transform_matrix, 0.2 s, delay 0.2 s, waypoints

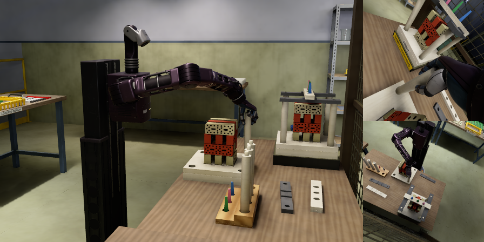R 582 111 216, 0 0 -100, 87 50 0, 23, tips 12 21 104, 20 56 105, 6 57 105, -9 36 47, -18 35 43. Base. Camera 750 -1594 586, -27 94 -21, 96 28 0
matrix: -0.498 0.867 0.003 0.582 0.867 0.498 -0.003 0.111 -0.005 0.001 -1.000 0.216; gripper: 0.023; thumb: 0.012 0.021 0.104; index: 0.020 0.056 0.105; middle: 0.006 0.057 0.105; ring: -0.009 0.036 0.047; little: -0.018 0.035 0.043
base: 0.000 0.000 0.000

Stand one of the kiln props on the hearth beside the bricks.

matrix: -0.498 0.867 0.002 0.581 0.867 0.498 0.003 0.112 0.002 0.003 -1.000 0.211; gripper: 0.009; thumb: 0.014 0.029 0.102; index: 0.020 0.051 0.104; middle: 0.005 0.053 0.104
base: 0.000 -0.001 0.000
